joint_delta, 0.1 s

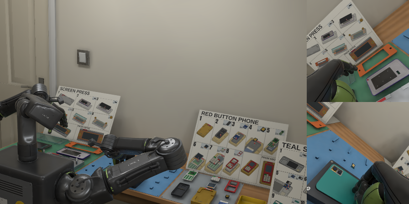R joints 130 51 -113 139 -116 75 -88, 414 -157 41, 19 1 -98, 98 -1 19, 0, tips 21 44 80, 17 46 124, 6 44 75, -10 40 67, -22 39 59. L joints 109 54 -72 108 81 -96 52, 471 235 147, 0 0 -100, -100 0 0, 96, tips 15 12 123, 21 -106 124, 4 -106 125, -13 -107 122, -28 -104 102. Torso joints 175. Base. Camera -855 -837 726, 89 39 -25, 41 -91 6

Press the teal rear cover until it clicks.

R513496513489532507480500t500501500i499505502m500500500r500500500l500500501 L501500500500500499500500 B500500500
